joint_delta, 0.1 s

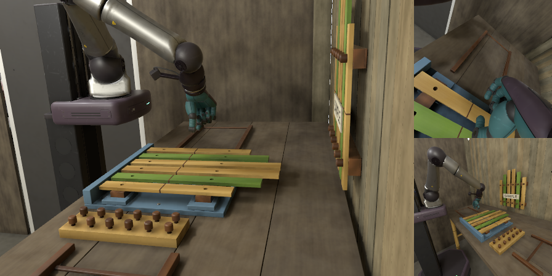R joints 74 50 56 102 -14 60 -106, 409 -153 95, -1 -11 -99, -1 99 -11, 21, tips 16 22 107, 17 72 108, 6 43 74, -10 40 66, -21 39 60. Torso joints 650. Base. Camera 730 -1173 362, -26 93 -26, 96 26 -5

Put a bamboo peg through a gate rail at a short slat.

Rt500500500i500500500m500500500r500500500l500500500 B499496500
